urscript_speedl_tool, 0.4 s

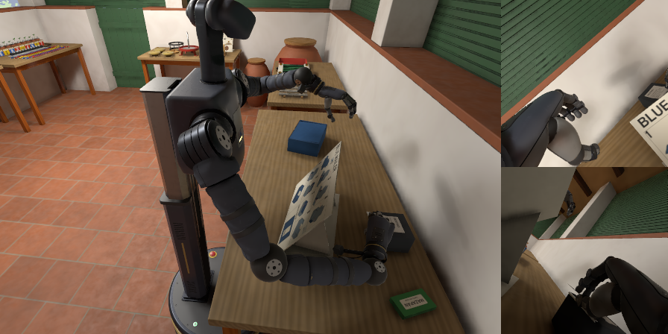R 423 686 656, 36 53 77, 22 -85 48, 0, tips 15 39 124, 23 53 125, 5 52 125, -10 40 61, -21 39 55. L 362 446 986, 39 90 -20, -80 44 41, 56, tips 15 -11 124, 21 -82 125, 4 -82 125, -12 -83 122, -27 -85 109. Base. Camera 780, 0 57 82, 100 0 0

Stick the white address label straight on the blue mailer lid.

speedl(in_tool([-0.046, 0.117, -0.054, 0.00, 0.00, 0.00]), a=5) # right
rq_move(255) # right
set_thumb([0.000, 0.000, 0.000]) # right
set_index([0.001, -0.003, 0.000]) # right
set_middle([0.000, -0.001, -0.002]) # right
set_ring([0.000, 0.002, -0.008]) # right
set_little([-0.002, 0.003, -0.007]) # right
speedl(in_tool([0.000, 0.000, 0.000, 0.00, 0.00, 0.00]), a=5) # left
rq_move(107) # left
set_thumb([0.000, 0.000, 0.000]) # left
set_index([0.000, 0.000, 0.000]) # left
set_middle([0.000, 0.000, 0.000]) # left
set_ring([0.000, 0.000, 0.000]) # left
set_little([0.000, 0.000, 0.000]) # left
set_base([0.000, 0.000, 0.000])
